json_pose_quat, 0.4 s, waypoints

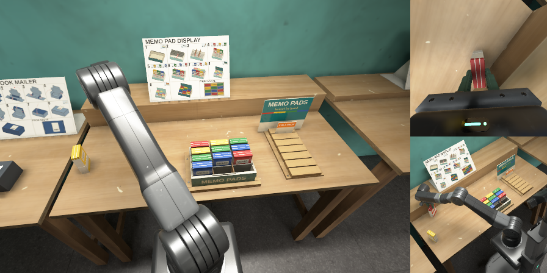R 713 321 108, -1 -1 -100, 80 60 -1, 30. Base. Head -6 44. Camera -85 -7 698, 71 -8 -70, -11 -99 0
{"arm": {"position": [0.713, 0.321, 0.108], "rotation": [0.001, -0.448, -0.894, 0.004], "gripper": 0.030}, "base": [0.000, 0.000, 0.000], "head": [-0.110, 0.771]}

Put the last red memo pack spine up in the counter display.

{"arm": {"position": [0.704, 0.309, 0.226], "rotation": [-0.002, -0.456, -0.890, -0.001], "gripper": 0.024}, "head": [-0.108, 0.771]}
